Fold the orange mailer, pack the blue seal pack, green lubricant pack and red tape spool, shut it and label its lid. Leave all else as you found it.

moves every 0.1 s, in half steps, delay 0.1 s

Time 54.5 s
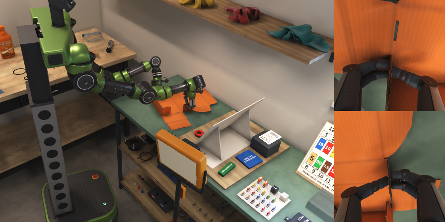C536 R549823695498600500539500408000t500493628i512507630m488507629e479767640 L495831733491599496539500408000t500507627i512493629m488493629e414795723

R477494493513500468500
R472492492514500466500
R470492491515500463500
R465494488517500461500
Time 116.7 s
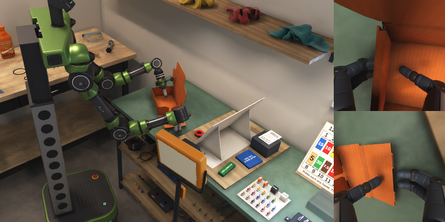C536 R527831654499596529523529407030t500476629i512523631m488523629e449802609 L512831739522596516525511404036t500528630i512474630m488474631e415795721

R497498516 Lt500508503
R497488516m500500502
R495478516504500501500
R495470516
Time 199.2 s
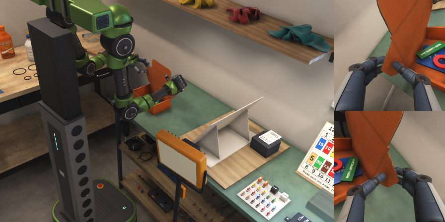C536 R524790697521552583588452507013t500485645i512516646m488515647e459761600 L479789754585552500471548417011t500514645i512486647m488486647e389757697

Rt500504500i500496500m500495500 Lt500495500i500505500m500505500
Rt500504500i500496500m500495500 Lt500495500i500505500m500505500
Rt500504500i500495500m500500499 Lt500499499i500501499m500501499
Rt500504500i500495500 Lt500495498i500504498m500504498
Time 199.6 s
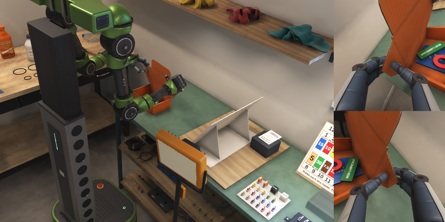C536 R524790697522552583587452507005t500489645i512512647m488511647e459762600 L479789754585552500471548417005t500511646i512489647m488489647e389757697

Rt500501499i500499499m500497499 Lt500491496i500507497m500507497
Rt500504498i500497498m500493498 Lt500489495i500508497m500508497
Rt500508496i500494497m500490497
R497498497500502500500t500510496i500493497m500491497 L497498497500496500500i500509497m500508497
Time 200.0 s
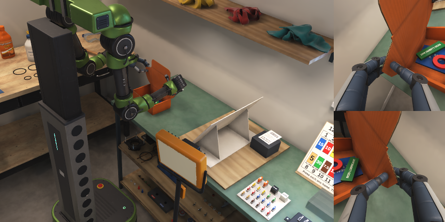C536 R524790697522552583587452507003t500490645i512511646m488510646e459762600 L479789754585552500471548417002t500509645i512490647m488490646e390757697

R489498493497518505500 L492498490495480504500
R480496492494536513500 L485496480490460509500
R472496490490550522500 L483496472482446514500
R465494490491556530500i500494498m500491497 L481494466474440517500
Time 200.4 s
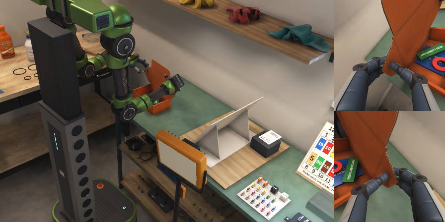C536 R522790697531556577590457495001t500491644i512509646m488510647e455762597 L478789753582556512483543411001t500509644i512491646m488490647e386759691

R462496493493560538500 L486496463463438516500
R460496500498562545500 L491496459458438512500t500492497i500506497m500510496
R460498507505560549500m500488495 L499498458451440505500m500512495
R460496513512558551500 L503498457449442500500
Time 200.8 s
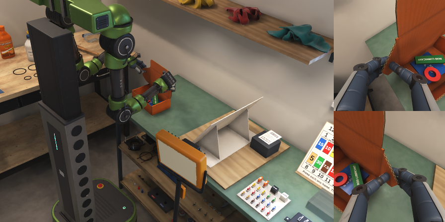C536 R517789696540567563591478465000t500494643i512509646m488511647e451762593 L476789747570567525513522403000t500507644i512492646m488489647e382761683

R461498517522554550500 L508498460446446490500
R464496518530552547500 L510498459446450484500
R463500516538546538500 L508502460453454473500
R462506512544542526500 L504506461465458463500m500508497
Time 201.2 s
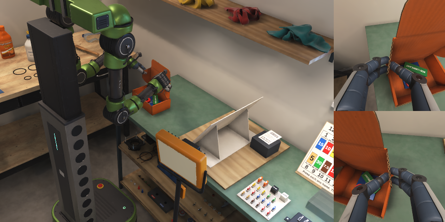C536 R511789698540569560579507438000t500493644i512509646m488509646e447761588 L477789741567570525542493409000t500508644i512492646m488492646e377762677

R461514502545530510500 L494514462478468459500
R461518491544520498500t500506497m500492497 L484518465493478458500
R464526480537510486500 L475526468504492461500
R467532475531500477500 L468532473515500463500
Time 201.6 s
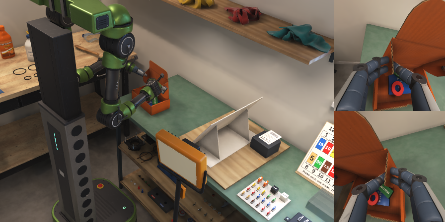C536 R505791698547555569569525432000t500491645i512509645m488508646e440760578 L476791736577556531551475418000t500508645i512492646m488492645e369762667

R469540470526492470500 L465540476522508465500
R471546469525486467500 L463546478527514468500
R476550470522484463500 L467550481531516471500
R481550473520484464500 L470550485529518474500
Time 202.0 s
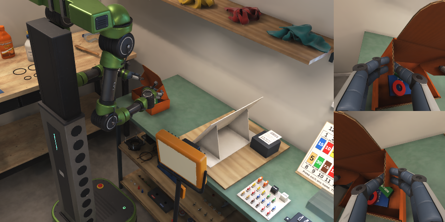C536 R500797693551537578576522439000t500491645i512508645m488508646e436758573 L470797732587537532542478412000t500509645i512493645m488492646e366761661

R486546477515486468500 L477546488528516476500
R491540484512488473500t500509496i500498500 L482540491524514482500
R494528489508492480500 L490526495517508488500
hold
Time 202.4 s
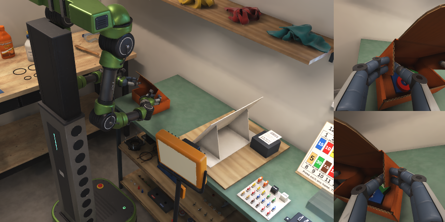C536 R498803690550522583583513446000t500491645i512508645m488508646e435758574 L467803731593522530533486407000t500509645i512493645m488492646e367761662

L499506498t500491496i500504499m500507497
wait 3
Rt500504498i500499500m500496499
Rt500499500i500499500m500499500
Rt500498500i500502500m500501500
Rt500498500i500503500m500503500
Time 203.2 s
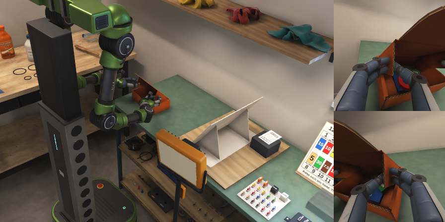C536 R498804690550521584584512447002t500489645i512508645m488509647e435758574 L466804731593521530533488406000t500509645i512493645m488492646e368761662

R501500502t500497500i500504500m500504500
Rt500493500i500509500m500508499
Rt500493501i500508501m500509500
Rt500494500
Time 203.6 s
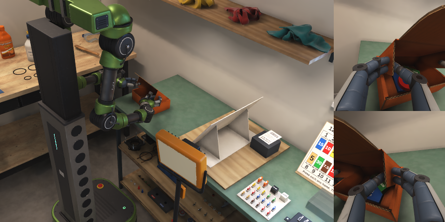C536 R498804690550521584584512447016t500483645i512516645m488517646e435758574 L466804731593521530533488406000t500509645i512493645m488492646e368761662

Rt500497500m500503500
hold
R494498494m500499500
R484496484 Li500503500
R471494469
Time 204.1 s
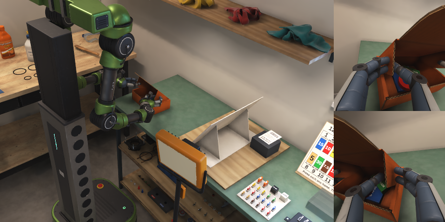C536 R498804690550521584584512447021t500480645i512518646m488520646e435758573 L466804731593521530533488406000t500509645i512493645m488492646e368761662

R459490452
R453486452491494492500
R453482465479484480500
R456480483466474467500
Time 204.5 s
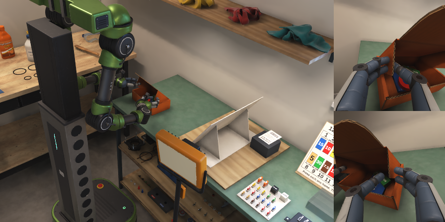C536 R492802684549522584585509448021t500480645i512518646m488519646e429754567 L466804731593521530533488406000t500509645i512492646m488491646e368761662

R460480492460470460500
R463478495457470457500
R463476497456470455500
R465474497455472453500
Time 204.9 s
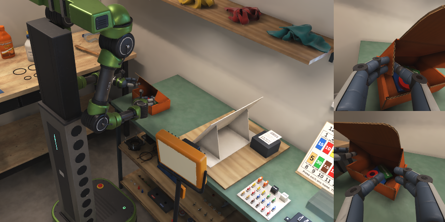C536 R484799682541531586591480464021t500480645i512518646m488519646e428752562 L466804731593521530533488406000t500509645i512492646m488491646e368761662

R463470497455472452500
R464466499455474452500
R465460501455476452500
R468454506454480450500
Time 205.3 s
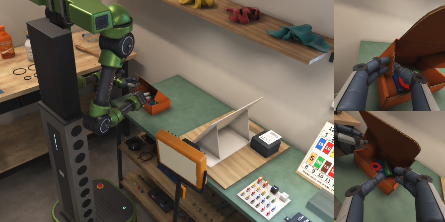C536 R478795682537541583586450487021t500480645i512518646m488519646e434752557 L466804731593521530533488406000t500509645i512492646m488491646e368761662

R470446512454484450500
R473440521456490447500
R479434534455498445500
R484432549457508445500
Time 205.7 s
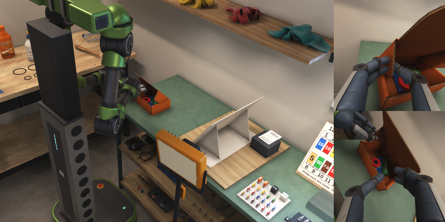C536 R473787684543550575568427510021t500480645i512518646m488519646e448755561 L466804731593521530533488406000t500509645i512492646m488491646e368761662

R487432563459514444500
R489440569462518449500
R491454562469516457500
R494470546478514471500
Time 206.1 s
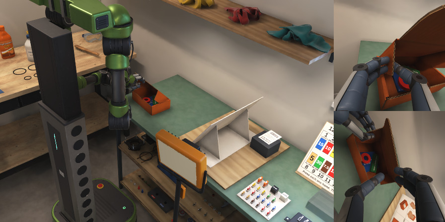C536 R472777693563549560545414524021t500480645i512518646m488519646e454761586 L466804731593521530533488406000t500509645i512493646m488491646e368761662

R495484525
hold
R500498500499500498500
hold
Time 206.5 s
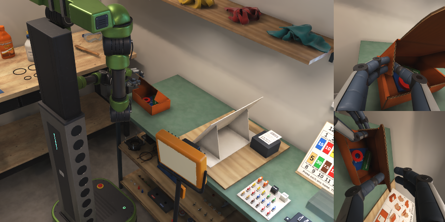C536 R471774698570547554538412529021t500480645i512518646m488519646e453762593 L466804731593521530533488406000t500509645i512493646m488491646e368761662

hold
hold
R515516508501500497500
R529530518501502497500i500501500
